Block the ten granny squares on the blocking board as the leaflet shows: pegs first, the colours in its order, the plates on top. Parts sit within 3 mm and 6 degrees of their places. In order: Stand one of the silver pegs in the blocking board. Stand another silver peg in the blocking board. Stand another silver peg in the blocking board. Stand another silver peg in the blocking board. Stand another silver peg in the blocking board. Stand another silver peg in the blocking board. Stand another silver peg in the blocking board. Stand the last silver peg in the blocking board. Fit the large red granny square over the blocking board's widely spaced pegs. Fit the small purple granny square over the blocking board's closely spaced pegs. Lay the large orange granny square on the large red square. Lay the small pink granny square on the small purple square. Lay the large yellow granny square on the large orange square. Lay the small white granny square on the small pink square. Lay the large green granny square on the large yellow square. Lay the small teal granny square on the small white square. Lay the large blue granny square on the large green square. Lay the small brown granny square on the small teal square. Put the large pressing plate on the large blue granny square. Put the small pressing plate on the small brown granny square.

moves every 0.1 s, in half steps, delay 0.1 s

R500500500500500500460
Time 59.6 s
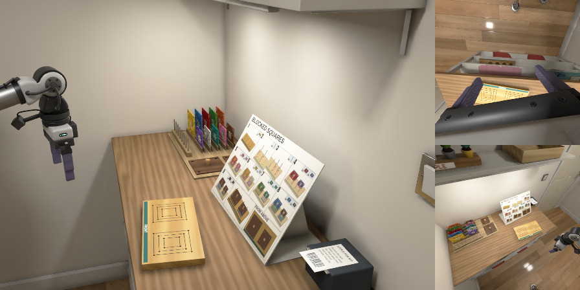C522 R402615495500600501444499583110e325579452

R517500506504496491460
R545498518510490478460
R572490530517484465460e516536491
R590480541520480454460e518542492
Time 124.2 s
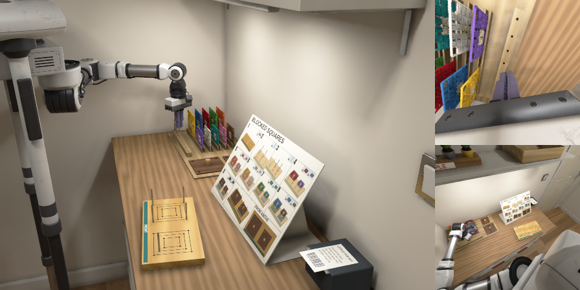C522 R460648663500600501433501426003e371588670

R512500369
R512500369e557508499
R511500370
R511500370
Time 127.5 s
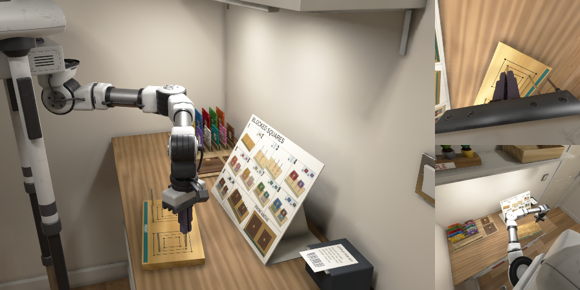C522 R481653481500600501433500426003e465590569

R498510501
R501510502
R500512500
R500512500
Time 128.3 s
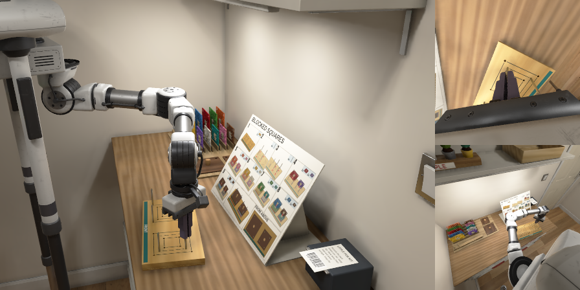C522 R481657481500600501433500426003e465593569

hold
R500500500
hold
hold
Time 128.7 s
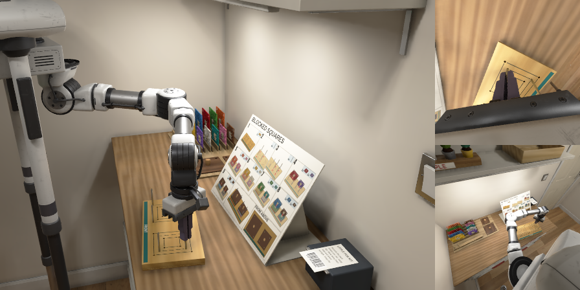C522 R481658481500600500433500426003e465593569

hold
hold
hold
R500500500500500500515
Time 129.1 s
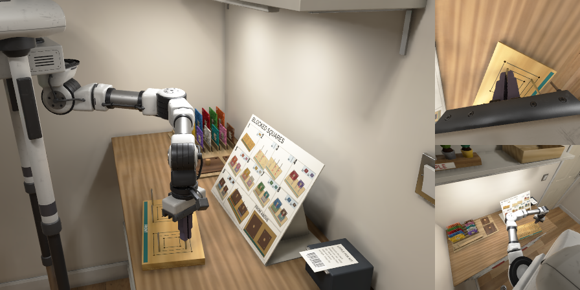C522 R481658481500600501433500426003e465593569

hold
hold
hold
hold
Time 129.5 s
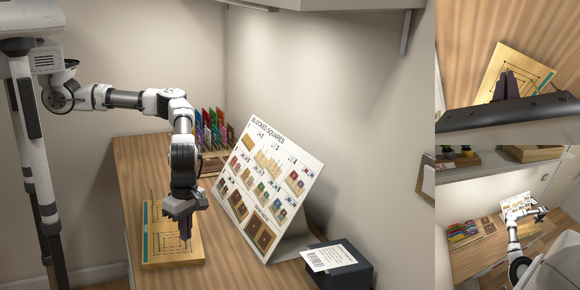C522 R481658481500600501433500426007e465593569

hold
R502498499
R502478499
R500454500
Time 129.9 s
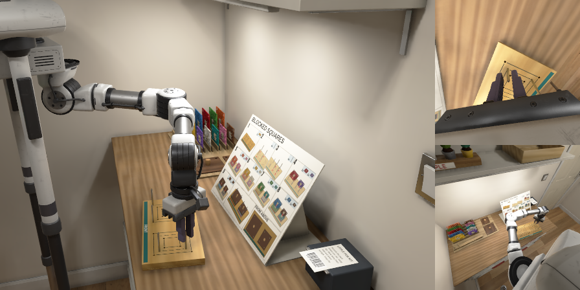C522 R481658481500600501433500426018e465593569

R498444504
R499450510
R499466538
R499486574
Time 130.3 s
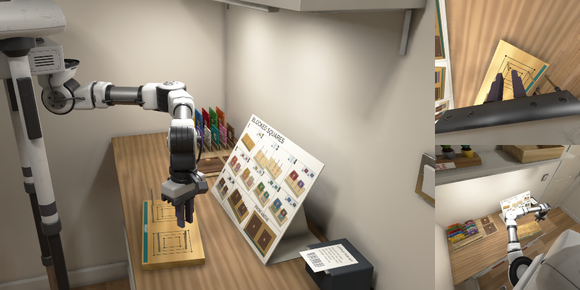C522 R481647483500600500433500426018e465588570

R498498605
R496502622
R497504631
R496504634
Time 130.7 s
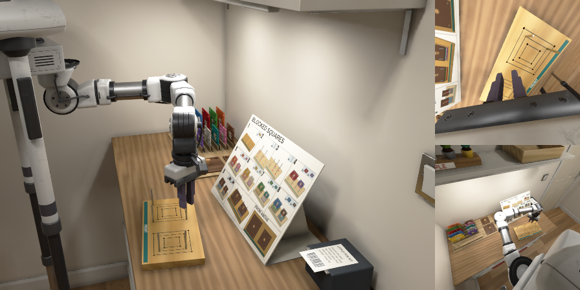C522 R480646506501600500433500426018e465586591

R495504632e462504623
R495504632e453506619
R495502632e444502615
R493500633e435500608
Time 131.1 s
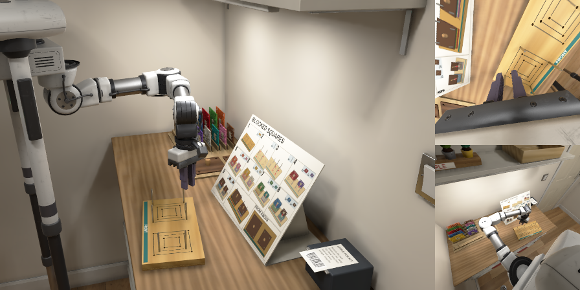C522 R479647535500600500433500426018e457587618

R493502633e426500605
R493500633e417504601
R490500632e410502593
R490500632
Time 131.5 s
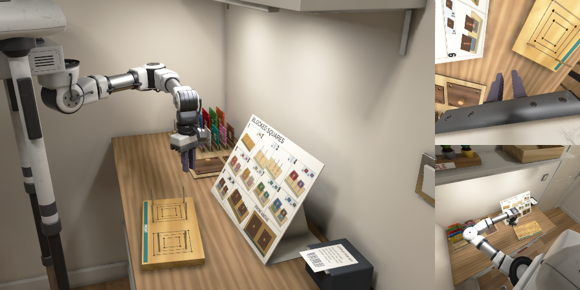C522 R478647563500600500433500426018e441587642

R489500630
R488500631
R488498631
R487496630
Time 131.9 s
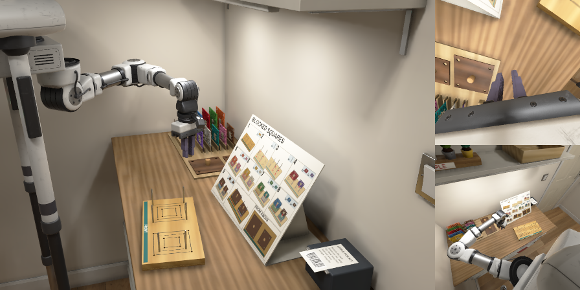C522 R475647592500600500433500426018e419587659

R485496631e402504538
R483498632
R482498630
R480498629
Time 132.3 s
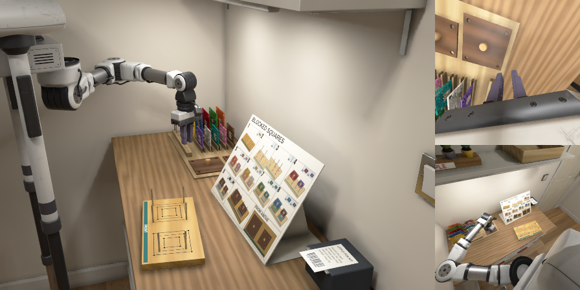C522 R471646620500600500433500426018e398587667

R479498628
R477500629
R475500630e442506503
R472500629
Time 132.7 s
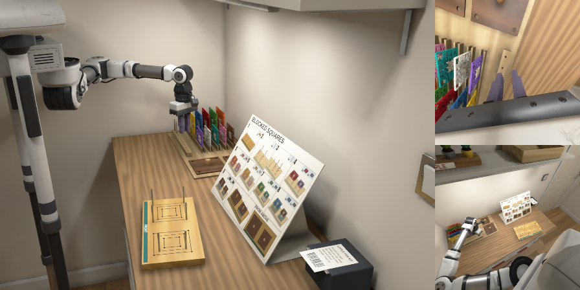C522 R466646648500600500433500426018e381586670

R470502628
R470502628
R469506619
R470508609
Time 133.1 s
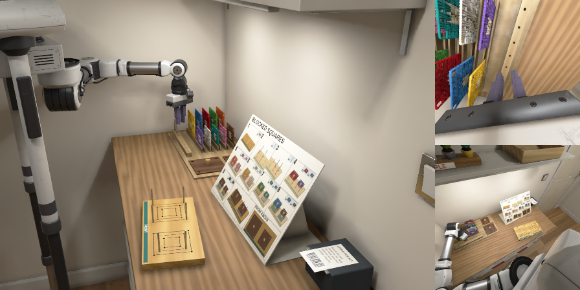C522 R460646676499600500433500426018e371587670

R475510586
R481510559
R490508531
R497504511
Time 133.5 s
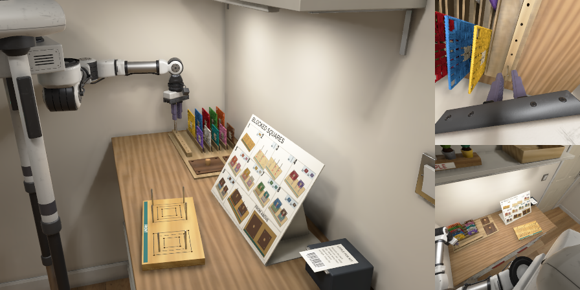C522 R455648693499600500433500426018e368588670

hold
R500500500
Re497510499
R500514500
R499534498
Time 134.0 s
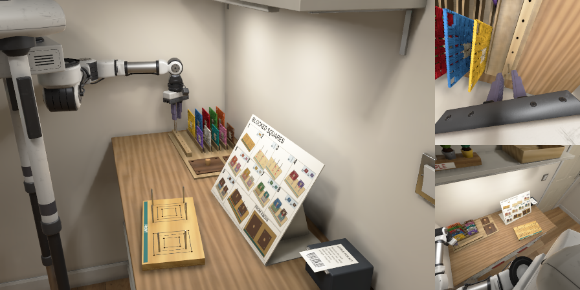C522 R454649693499600501433500426018e368589670

R497542499
R497542499
R498526501
R500512500
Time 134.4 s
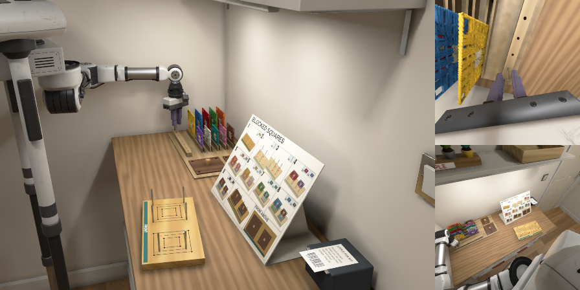C522 R454656693499600501433500426018e368593670

R500502500
hold
R500500500500500500482
hold
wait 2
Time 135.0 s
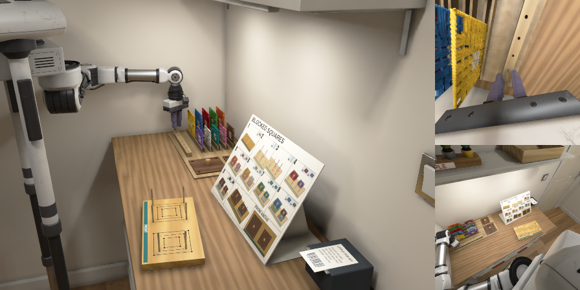C522 R454658693499600501433500426018e368594670

hold
hold
R500498500
R500480500
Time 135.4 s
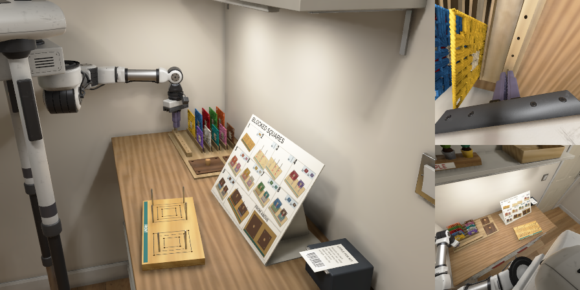C522 R454658693499600500433500426003e368594670

R500456500
R504452486
R507464468
R513480435
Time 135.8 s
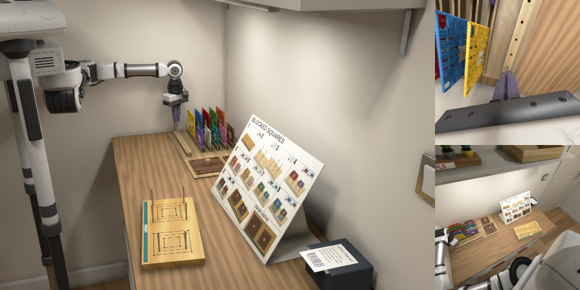C522 R454650691499600501433500426003e368590670

R517490405
R520498387
R520502378
R520504373
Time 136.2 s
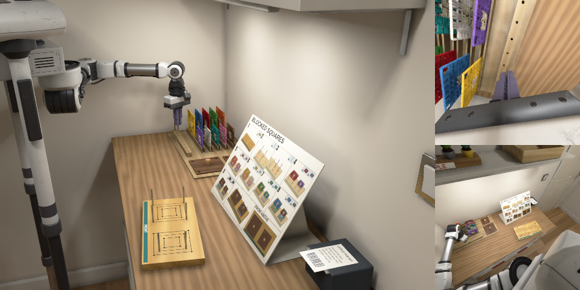C522 R458648670499600501433501426003e368588670

R520504373e538506501
R518504374e545510502
R515502374
R513502373
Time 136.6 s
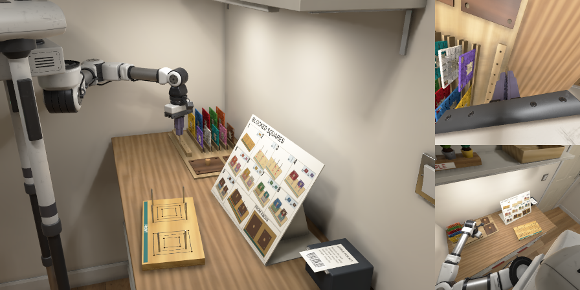C522 R463649643500600501433500426003e376589670

R511504374
R511502374
R511500374
R508500373
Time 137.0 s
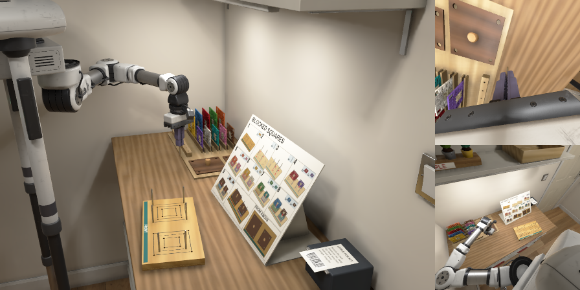C522 R465649615500600501433501426003e391589669

R506500374500500500500e597508472
R504500373
R504498373
R501498373
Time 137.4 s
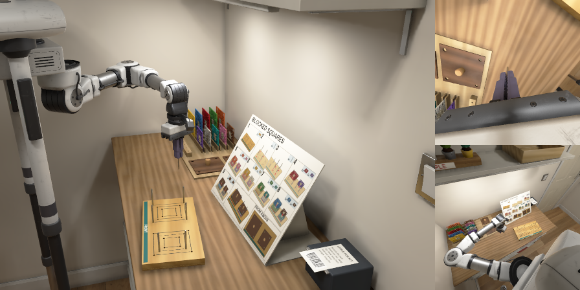C522 R466649588500600501433501425003e412589662

R499500374
R499500374
R499500374
R496500373
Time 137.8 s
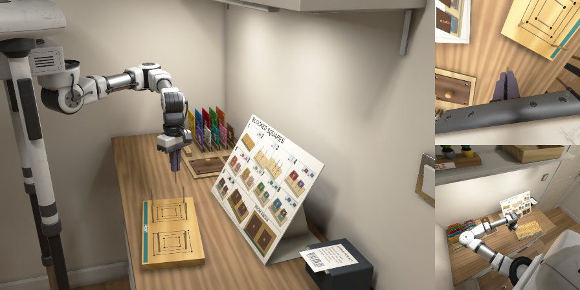C522 R466649560500600501433501426003e435588647

R495500374e582504398
R492500373e574508388
R490502374e564508387
R490502374e554504381
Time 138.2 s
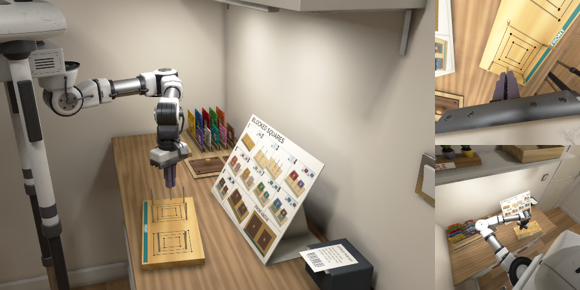C522 R465649533500600501433501425003e454589624

R488506375
R488508382
R489508393
R491512415
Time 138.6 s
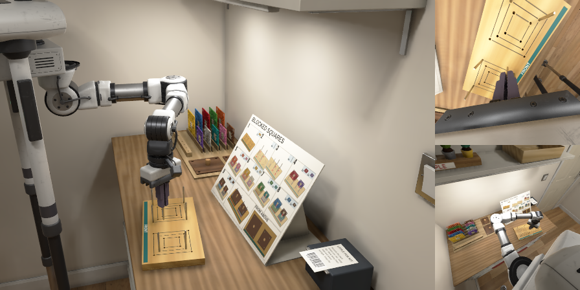C522 R463650507500600501433501425003e464590598

R492512442
R496508470
hold
hold
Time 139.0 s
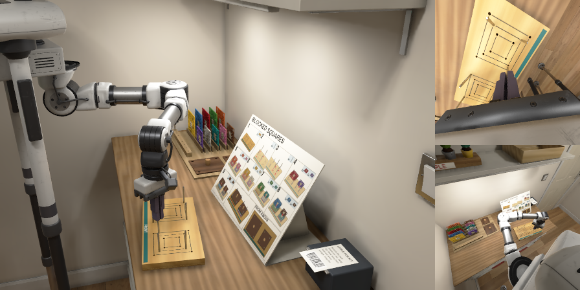C522 R461653496500600501433501426003e466591585

hold
R500500500
R499504498
R499508498
R500510500
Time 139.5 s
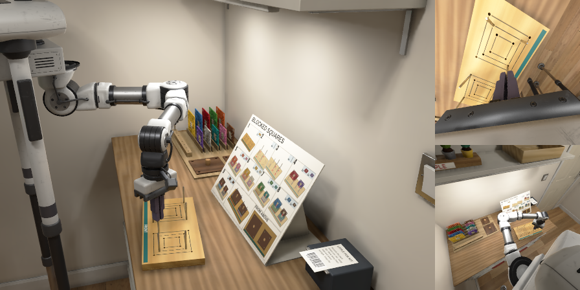C522 R461653496500600501433501426003e466591585

R500510500
R500510500
R500512500
R500512500
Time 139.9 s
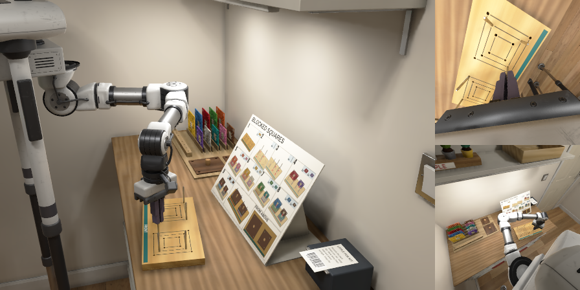C522 R461655495500600501433500426003e466592585

R500512500
R500510500
R500510500
R500510500
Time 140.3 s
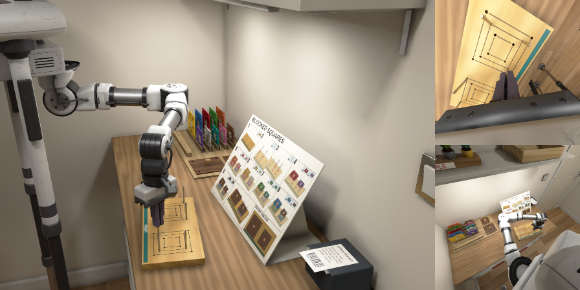C522 R461658496500600501433501426003e466593585

hold
R500500500
hold
hold
hold
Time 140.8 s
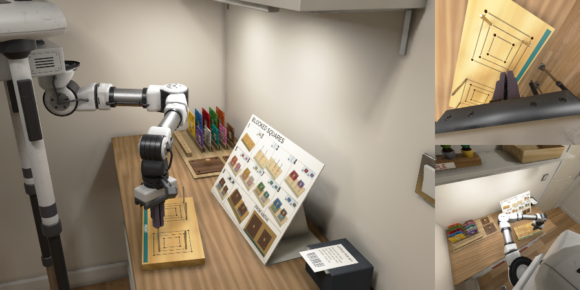C522 R461658495500600501433500426003e466593585

hold
hold
R500500500500500500515
hold
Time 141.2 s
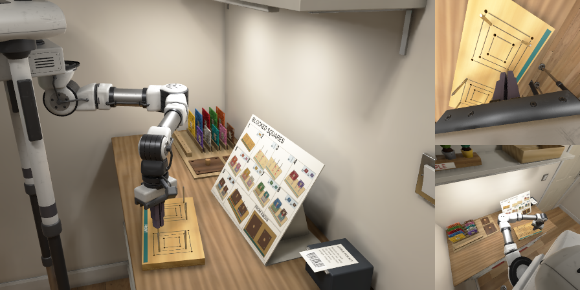C522 R461658496500600501433501426003e466593585

hold
hold
hold
hold
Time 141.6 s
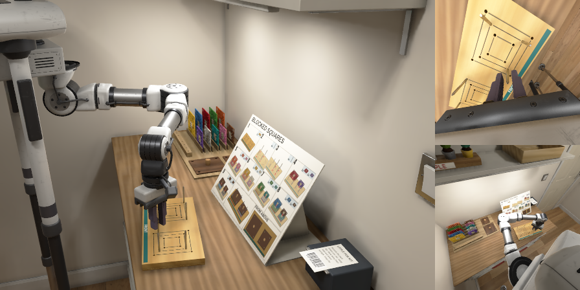C522 R461658496500600501433501426018e466593585

R500494500
R500472500
R501452502
R500448504
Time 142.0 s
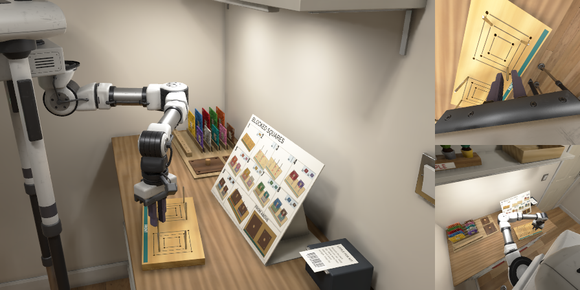C522 R461654495500600501433500426018e466592585

R502456515
R503476545
R505496578
R508506606
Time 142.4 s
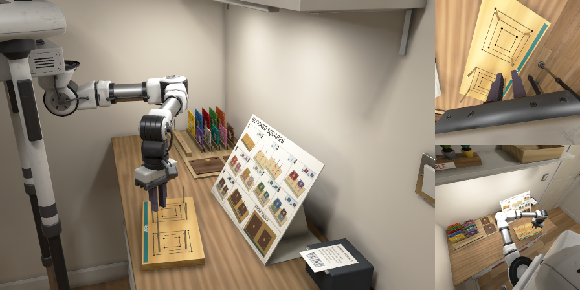C522 R462647502500600501433501426018e465587589

R507510621501500502500
R505510626504500502500
R505510629504500502500
R505510629504500502500e440510617
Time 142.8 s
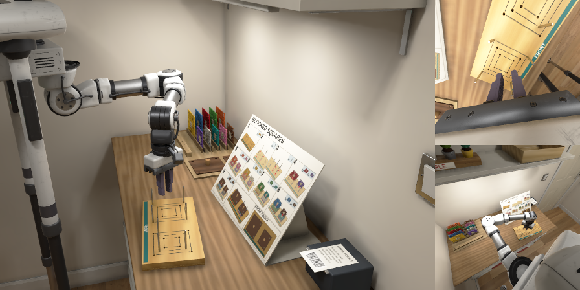C522 R463649528499600502433501426018e459588614

R502508628503500505500
R502506628
R502506628504500502500
R502504628504500502500
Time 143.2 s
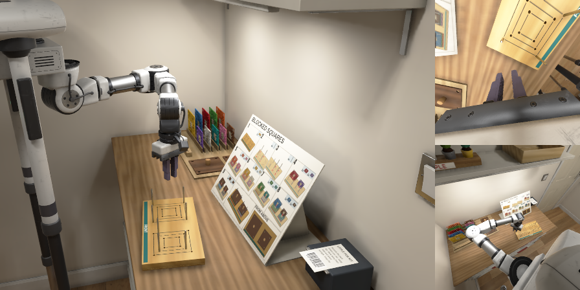C522 R463650556497600503433500426018e444589639

R502504628504500502500
R499502627505500504500
R499500627e402496558
R497500628504500502500e402498549
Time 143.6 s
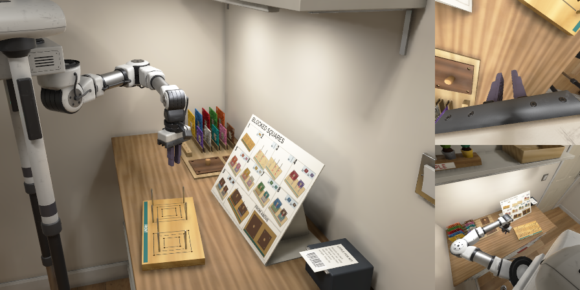C522 R463651584495600505433500426018e423587656

R497500628504500502500e404494541
R497498628504500502500e409490531
R495498628503500505500e415492525
R492496627
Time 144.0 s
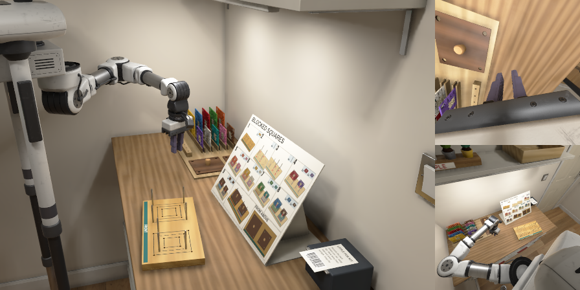C522 R463651612493599507433500426018e402586666

R492496627504500502500
R490496628504500502500
R490494628504500502500
R489494626504500502500
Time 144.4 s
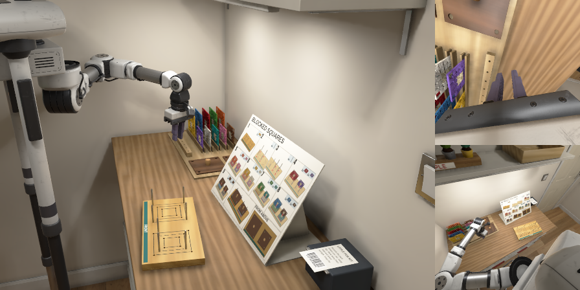C522 R460650640490599509433500426018e386584669

R487494627504500502500
R486494628504500502500
R485496626504500502500
R482496626e479506500
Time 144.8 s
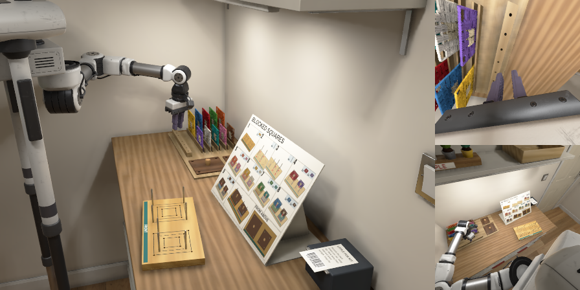C522 R457649667488599510433500426018e376582670

R481498624503500501500
R481500615
R481502600
R487506574
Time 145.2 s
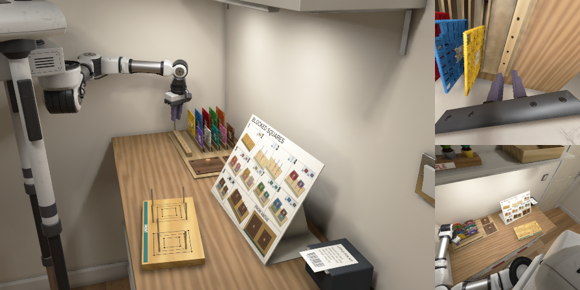C522 R453648693487599511433500426018e373583670

R491508549
R498504524
R500502507
hold
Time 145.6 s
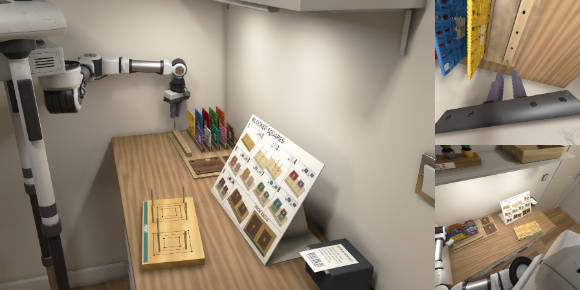C522 R451649702487598511433500426018e373584670

hold
R500516500
R500534500501500502500
R497542499
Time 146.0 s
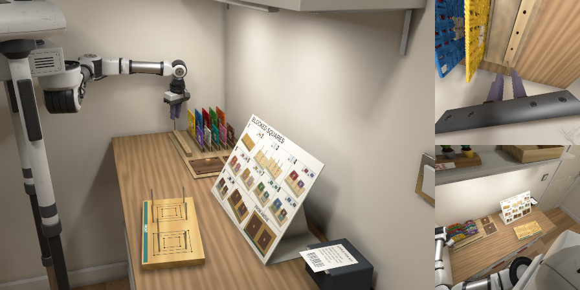C522 R451652702487598512433500426018e373585670

R497536499
R497520499
hold
R500502500
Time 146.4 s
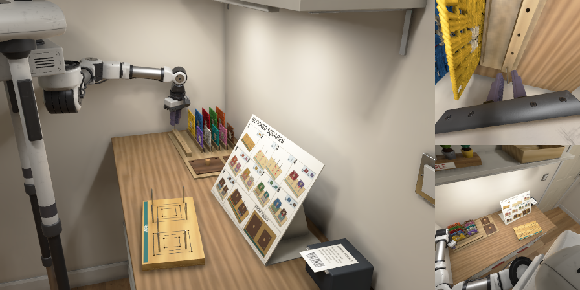C522 R451658702486598512433500426018e373588670

hold
R500500500500500500482
hold
hold
hold
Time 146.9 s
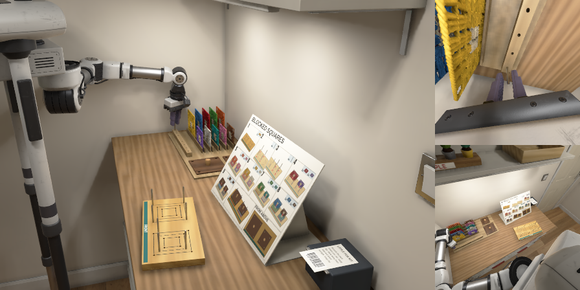C522 R451658702486598512433500426018e373588670

hold
hold
R501496502
R501476502
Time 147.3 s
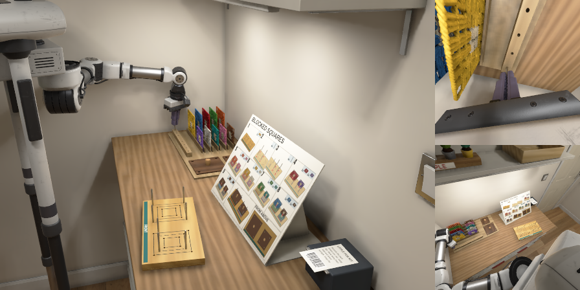C522 R451658702486598512433500426003e373588670

R501454497
R506454483
R515468462
R526482430
